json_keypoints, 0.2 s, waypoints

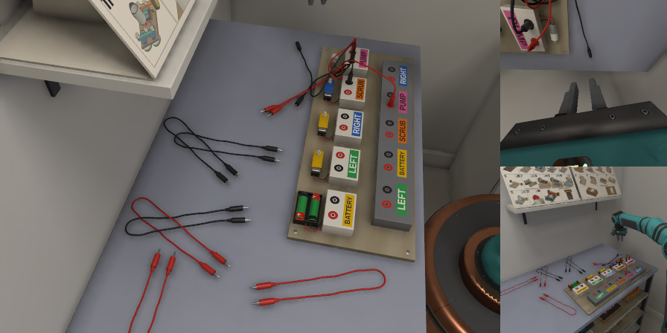R 610 -492 184, 2 -38 -92, 100 8 -1, 22. Camera 797 588 852, -1 -63 -78, -100 1 0
{"arm": {"points": [607.5, -446.2, 294.5, 589.3, -493.7, 183.8, 630.9, -490.3, 183.3]}}

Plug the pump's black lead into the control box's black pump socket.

{"arm": {"points": [623.6, -433.2, 214.4, 613.6, -505.9, 117.2, 654.8, -499.5, 117.1]}}
